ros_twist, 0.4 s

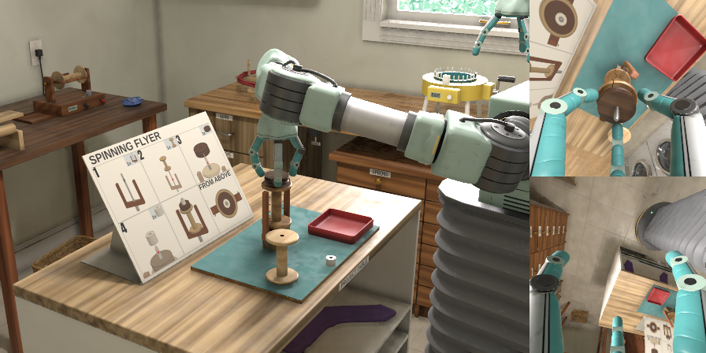R 305 -424 413, 0 0 -100, 0 100 0, 142, tips 0 -82 147, 71 41 147, -71 41 147. L 560 181 191, 0 0 -100, -29 -96 0, 65, tips 0 41 147, 35 -20 146, -35 -20 147. Base. Camera -394 1289 745, 62 -70 -36, -75 -67 0

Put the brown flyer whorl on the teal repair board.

right_twist: {linear: {x: 0.000, y: 0.000, z: 0.000}, angular: {x: 0.00, y: 0.00, z: 0.00}}
right_gripper: {position: 0.142}
right_thumb: {thumb_x: 0.000, thumb_y: 0.000, thumb_z: 0.000}
right_index: {index_x: 0.000, index_y: 0.000, index_z: 0.000}
right_middle: {middle_x: 0.000, middle_y: 0.000, middle_z: 0.000}
left_twist: {linear: {x: 0.002, y: -0.001, z: -0.001}, angular: {x: 0.00, y: 0.01, z: -1.13}}
left_gripper: {position: 0.045}
left_thumb: {thumb_x: 0.000, thumb_y: -0.019, thumb_z: -0.005}
left_index: {index_x: -0.021, index_y: 0.013, index_z: -0.004}
left_middle: {middle_x: 0.024, middle_y: 0.015, middle_z: -0.005}
cmd_vel: {linear: {x: 0.000, y: 0.000}, angular: {z: 0.000}}
